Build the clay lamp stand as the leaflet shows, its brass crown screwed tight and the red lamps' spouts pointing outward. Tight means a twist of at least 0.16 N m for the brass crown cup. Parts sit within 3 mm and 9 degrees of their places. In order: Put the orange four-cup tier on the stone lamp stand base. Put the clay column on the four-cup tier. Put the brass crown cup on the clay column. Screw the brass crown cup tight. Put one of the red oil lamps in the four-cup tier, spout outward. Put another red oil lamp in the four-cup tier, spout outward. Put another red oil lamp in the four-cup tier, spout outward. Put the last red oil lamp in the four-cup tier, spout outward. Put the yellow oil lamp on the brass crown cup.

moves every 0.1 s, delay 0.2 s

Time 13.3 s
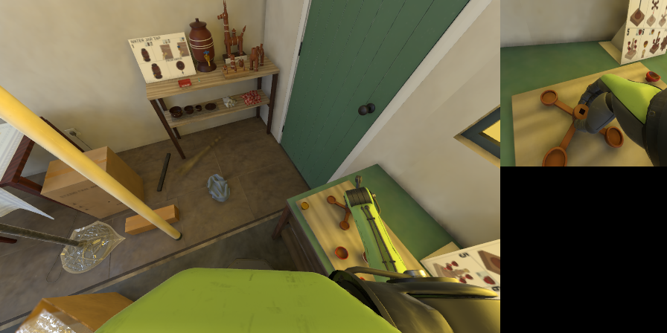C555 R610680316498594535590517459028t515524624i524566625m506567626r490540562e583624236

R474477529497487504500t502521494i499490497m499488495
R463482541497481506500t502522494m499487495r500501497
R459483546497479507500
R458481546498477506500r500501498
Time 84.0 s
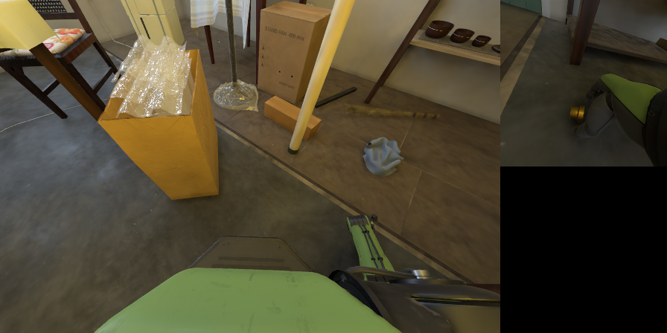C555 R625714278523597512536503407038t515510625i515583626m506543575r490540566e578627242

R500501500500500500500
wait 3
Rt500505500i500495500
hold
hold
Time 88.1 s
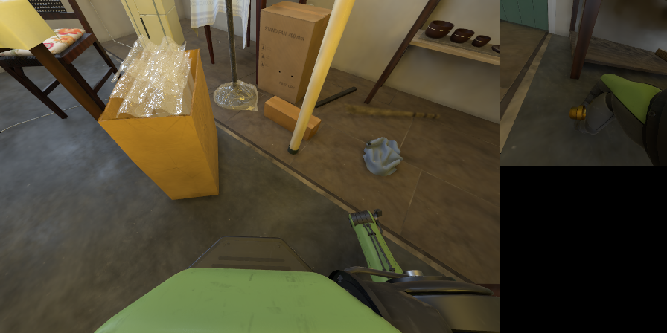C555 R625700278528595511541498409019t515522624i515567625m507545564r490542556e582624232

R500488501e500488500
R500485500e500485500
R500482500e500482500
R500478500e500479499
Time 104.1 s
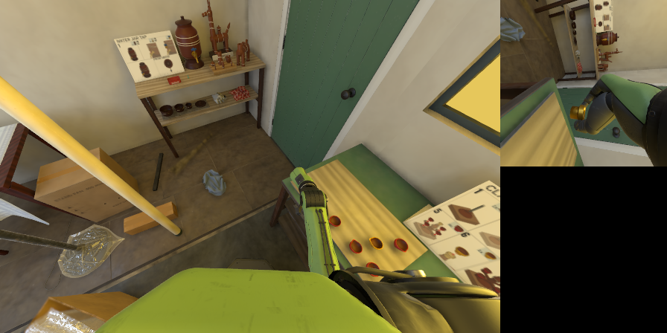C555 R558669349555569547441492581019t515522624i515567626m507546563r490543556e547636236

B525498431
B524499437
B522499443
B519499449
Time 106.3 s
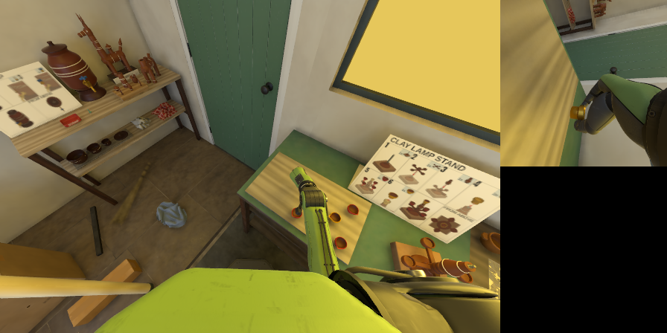C555 R558669350555569547441492580019t515522624i515567626m507546563r490543556e547636236

R470510516504494497500
R471515515504495497500
R477518511502496498500
R487518506501498499500
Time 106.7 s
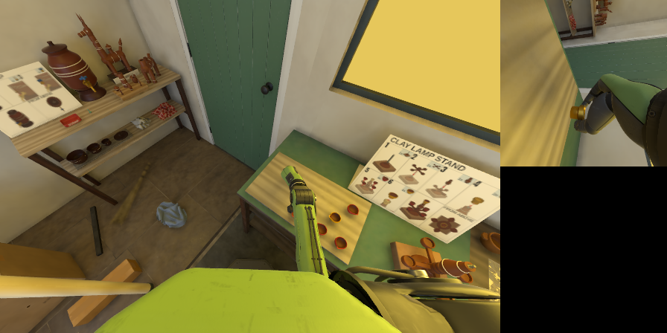C555 R548672355553565554435491576019t515522624i515567626m507546563r490543556e539637239

R494517502
R498514499
R498510499
R499507500
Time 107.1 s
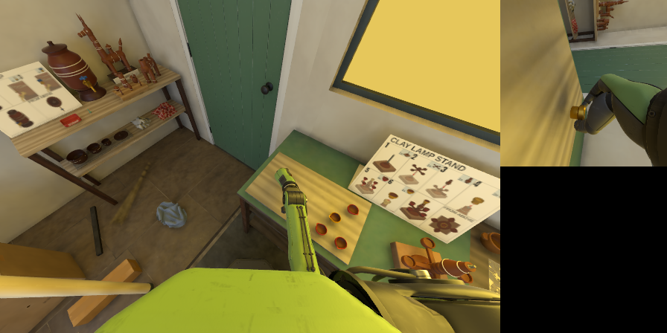C555 R543680358553564556433491574019t515522624i515567626m507546563r490543556e534636242

R499505501
R500504500
R500503500
R500502500
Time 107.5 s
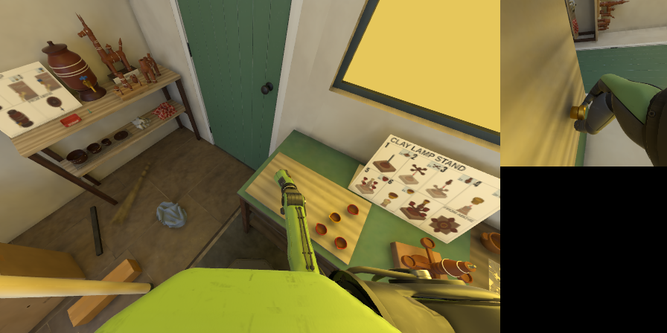C555 R543683358553564556433490574019t515522624i515567626m507546563r490543556e534636243

R500501500
hold
hold
hold
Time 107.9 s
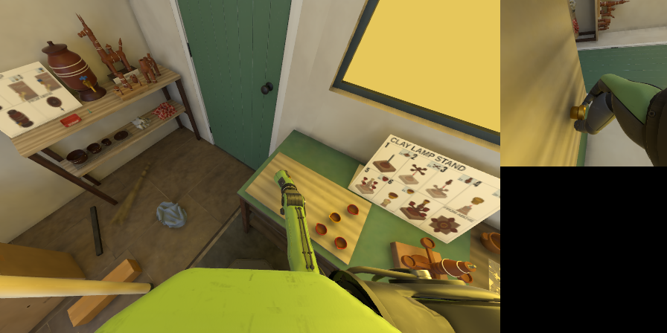C555 R543683358553564556433490574019t515522624i515567626m507546563r490543556e534636243

Rt500506499i501494498
Rt501500500i500499500
Rt500498500i500502500
Rt500497500i500503500
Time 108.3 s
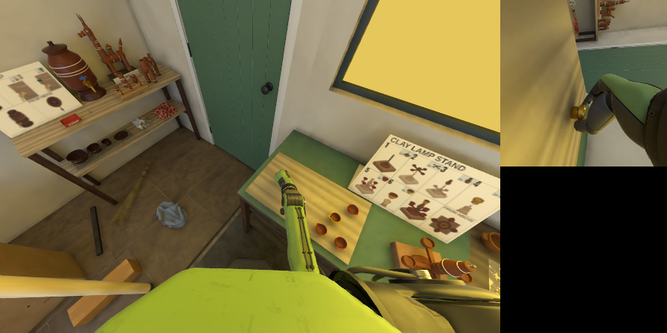C555 R543683358553564556433490574020t515522624i515568626m507546563r490543556e534636243

Rt499497500i500504500
Rt500493500i500510500m500499503r500499502
Rt500486500i500516500m500499506r500498506
Rt500490500i500513499r500497507
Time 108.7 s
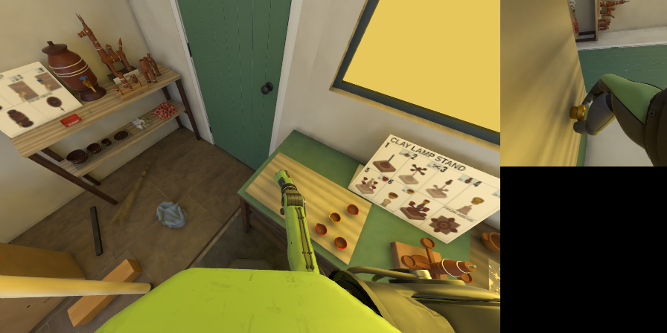C555 R543683358553564556433490574025t515518624i515572626m507546563r490543556e534636243

Rt500495500i500507499m500500506r500498506
Rm500500505r500499505
R500496500m500499505r500500503
R500489500
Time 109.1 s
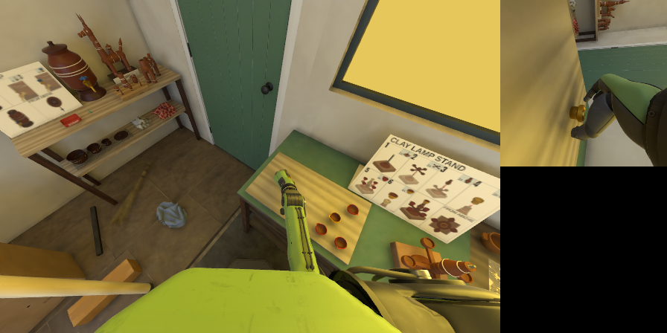C555 R543683358553564556433490574042t515508624i514586625m507544570r490540563e534636243

R500481500500500501500
R500473500499501503500
R502474501496505509500
R504483503492510516500
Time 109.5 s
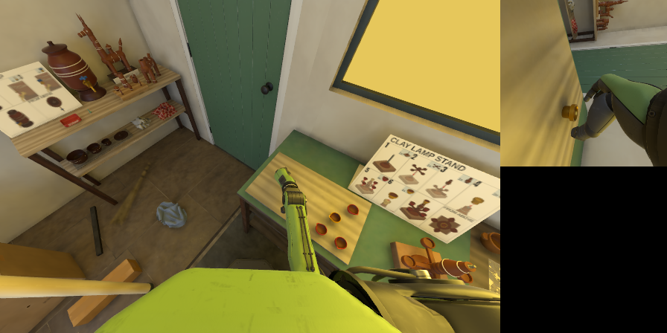C555 R543678358552564556433490574042t515508624i514586625m507543574r490540566e534636242

R506492504490513521500
R506496503490516522500
R506497502490517521500
R506496502489518520500
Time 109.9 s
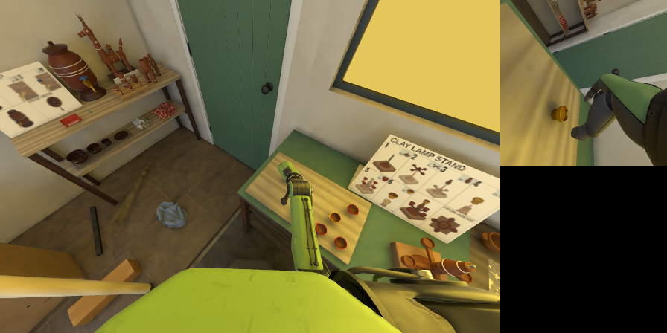C555 R544672358542581541449484584042t515508624i514586625m507543574r490540566e536636246

R507495502490519520500
R508495501490520519500
R507495500491520517500
R507494501492519515500
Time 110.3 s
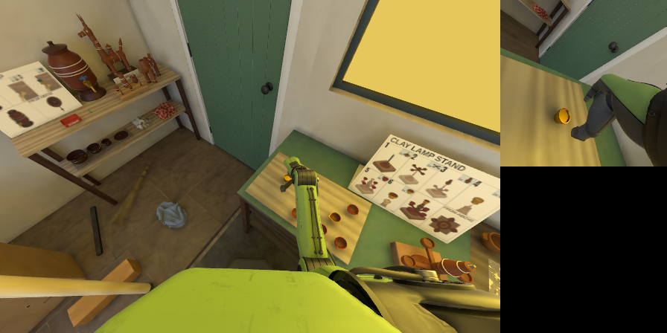C555 R546671358523595519478486597042t515508624i514586625m507543574r490540566e541635253

R506495501494516511500
R505496500495511508500
R503497500497508505500
R502498500498505503500
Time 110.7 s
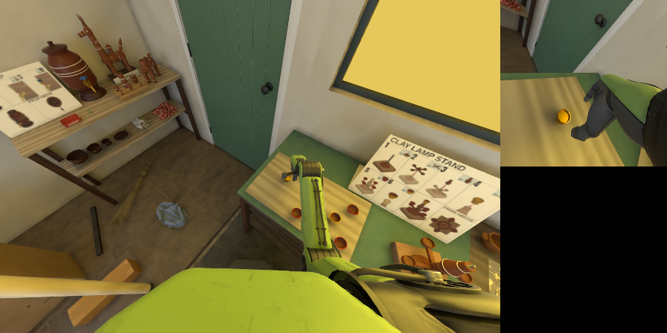C555 R548669358507600505505495600042t515508624i514586625m507543574r490540566e544634259

R501499500499503502500
R501499500499502501500
hold
R501499500500501501500
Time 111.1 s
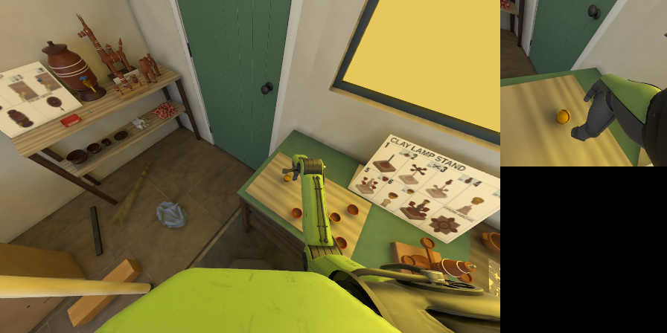C555 R549668358502600502512498599042t515508624i514586625m507543574r490540566e545633260

hold
R500500500
hold
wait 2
R495506501499499500500t500504500i500494500
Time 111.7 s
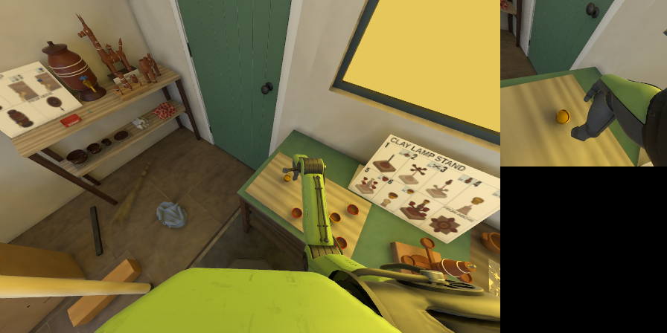C555 R549668358502600501513498599042t515508624i514586625m507543574r490540566e545633261

R491512501499498501500
R488519501499497501500t500504500
R489523500t501503500i501497500
R493521500500498501500t500507500i501492500m500500498r500500498
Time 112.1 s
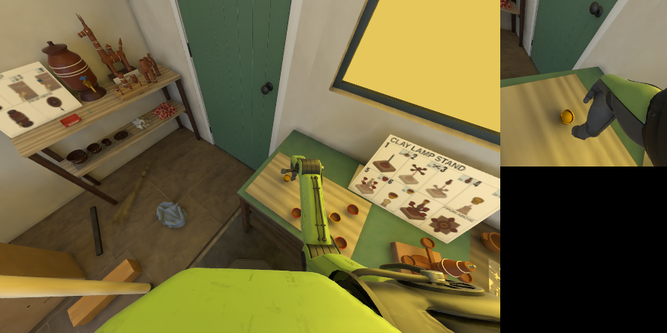C555 R547671358501600500512499599036t515511624i514581625m507543574r490540566e544633261

R497517500t501500500i500499500m499500500r500500501
R499512500t500499500i500502500m500500501r500500501
R500509500500500500500
R500506500
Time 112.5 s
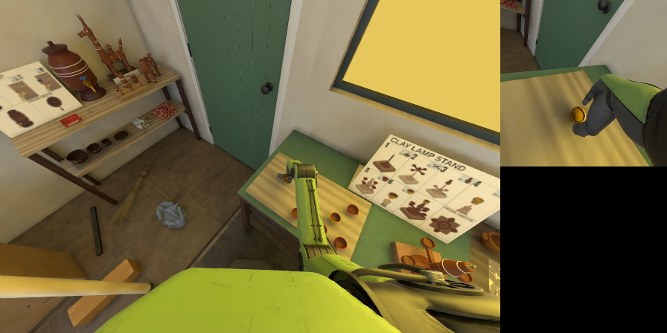C555 R544680358500600500509500600030t515515624i515577625m506543573r490540565e542633261

R500503500
R500502500
hold
hold
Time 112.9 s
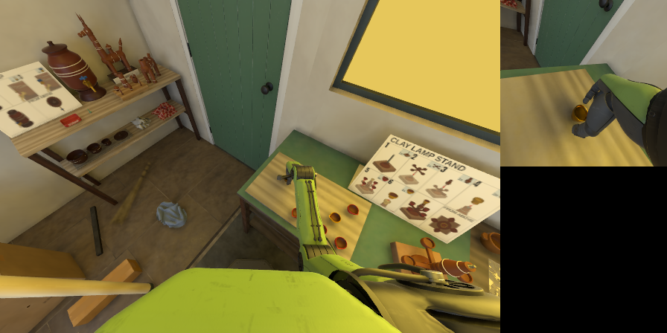C555 R544682358500600500509500600033t515513624i515580625m507543574r490540566e542633261

hold
Rt500505500i500495500
hold
Rt500505500
Rt500504500i500496500
Rt500504500i500496500
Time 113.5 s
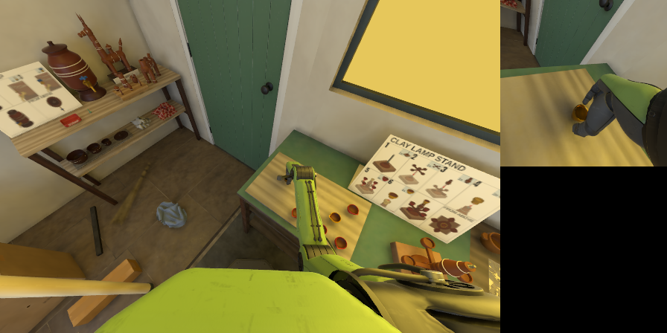C555 R544682358500600500509500600028t515516624i515576625m507543574r490540566e542633261

Rt500504500i500496500
Rt500504500i500496500
Rt500504500i500496500
Rt500505500i500501500
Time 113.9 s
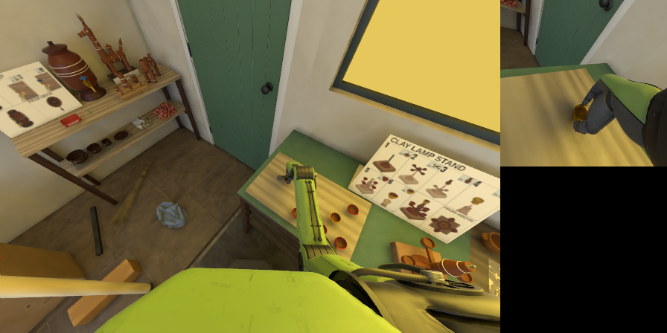C555 R544682358500600500509500600021t515521624i515571625m507543574r490540566e542633261

Rt500503499i500497499m500500499
Rt500507498i501493498m500500497r500500498
R500501500t500510498i501488498r500500497
R500497500m500500497
R500492499t501510498m500500497r500500497
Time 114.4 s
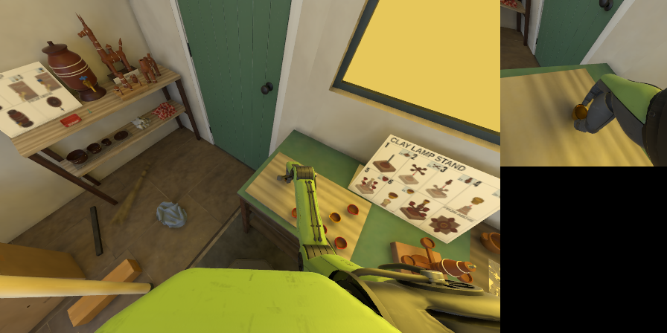C555 R544682358500600500509500600018t515524624i515571625m507543573r490540566e542633261

R500483500t501511498m500500497r500500497
R500474502m500500497
R499463509m500500497r500500497
R497454519
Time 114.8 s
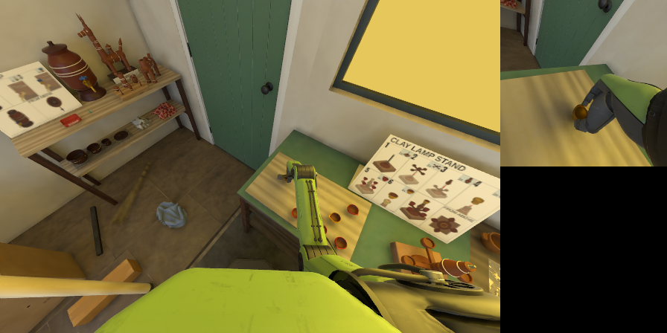C555 R544679358500600500509500600017t515524624i515569625m507544569r490540562e542633260

R496447528500499500500m500500497r500501497
R495444531500498500500
R495443530500498500500
R494442527500498500500m500501498r500501499
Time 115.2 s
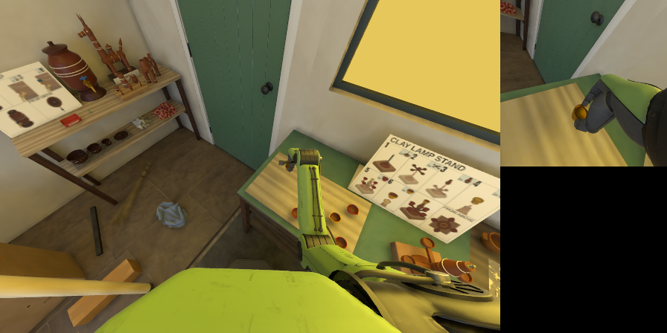C555 R543661365500600500509500600017t515524624i515570625m507544566r490540558e542630270

R495446522500498500500
R496453517
R497464513500499500500m500501499r500501499
R497475508500499500500
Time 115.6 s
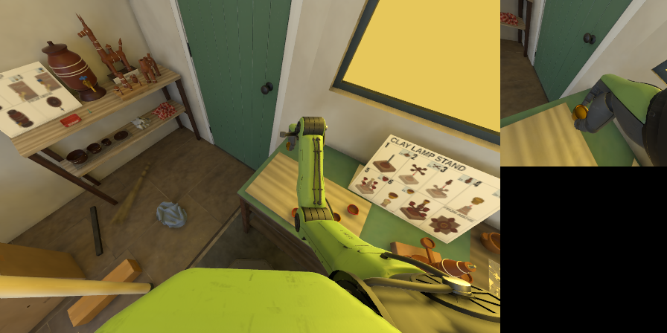C555 R541637376500600500506500600018t515524624i515570625m507544563r490542557e541621286

R498485504
hold
hold
hold
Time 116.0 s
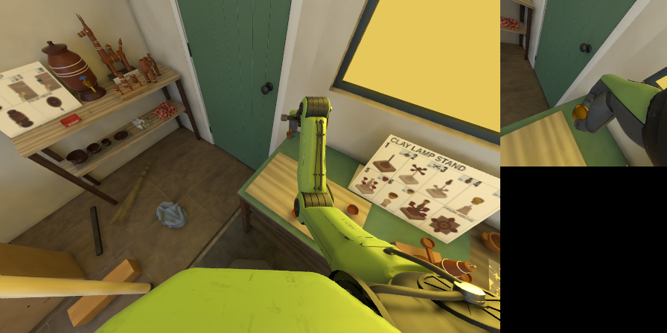C555 R540626380500600500505500600018t515524624i515570625m507545562r490543556e540615293

hold
hold
B500500496
B500500488
R500499500 B500500477
